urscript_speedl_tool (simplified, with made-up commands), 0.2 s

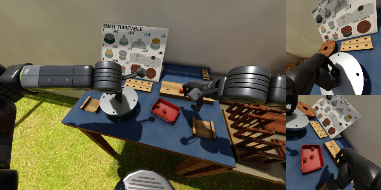R 187 361 268, 0 100 1, -20 -1 98, 29, tips 16 17 107, 16 77 107, 6 44 74, -10 40 66, -22 39 60. L -119 372 313, 0 100 0, 39 0 -92, 25, tips 16 -19 124, 15 -74 125, 6 -43 74, -10 -40 66, -21 -39 60. Base. Head 6 40. Camera 464, -1 76 65, 100 2 0

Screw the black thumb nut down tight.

right: speedl(in_tool([0.000, 0.000, 0.000, 0.00, 0.00, 0.00]), a=5)
right: rq_move(177)
right: set_thumb([0.000, 0.000, 0.000])
right: set_index([0.000, 0.000, 0.000])
right: set_middle([0.000, 0.000, 0.000])
right: set_ring([0.000, 0.000, 0.000])
right: set_little([0.000, 0.000, 0.000])
left: speedl(in_tool([0.000, 0.000, 0.000, 0.00, 0.00, 0.00]), a=5)
left: rq_move(194)
left: set_thumb([-0.005, -0.013, 0.002])
left: set_index([-0.004, 0.012, -0.001])
left: set_middle([0.000, 0.000, 0.000])
left: set_ring([0.000, 0.000, 0.000])
left: set_little([0.000, 0.000, 0.000])
set_base([0.000, 0.000, 0.00])
set_head([0.00, 0.00])
